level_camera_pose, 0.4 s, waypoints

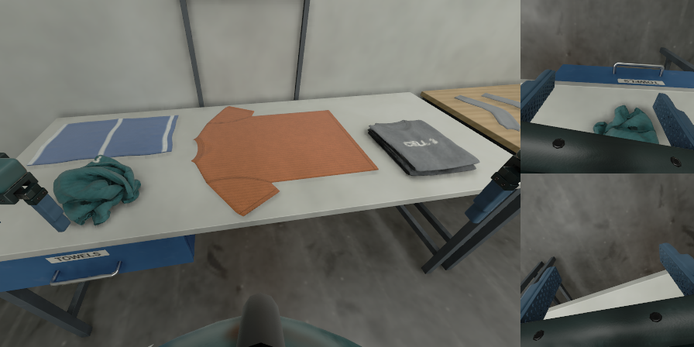R 388 276 216, 0 100 0, -100 0 0, 110. L -390 313 224, 0 100 0, -100 0 0, 110. Base. Head 0 42. Camera 1388, 0 67 74, 100 0 0
R597569304500600500400500500110 L403578306500600500400500500110 B500500500 E500500

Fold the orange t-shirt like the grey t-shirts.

B529446516
